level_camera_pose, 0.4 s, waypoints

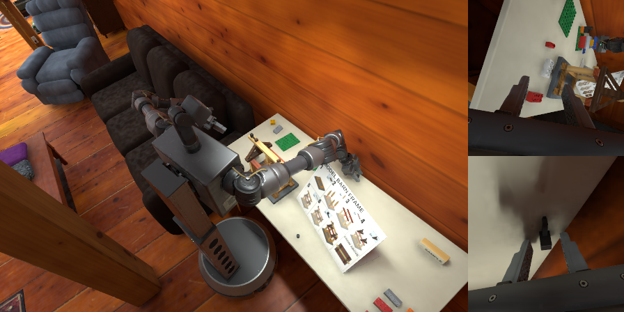R 426 1327 824, 50 82 -28, 50 0 87, 41. L -297 1199 1172, 75 57 -33, 41 -80 -44, 49. Base. Camera 2105, -15 77 62, 98 19 0
R606832456550582472550500587041 L426800543575557467541420456049 B500500500

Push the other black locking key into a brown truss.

R606832456550582472550500587003
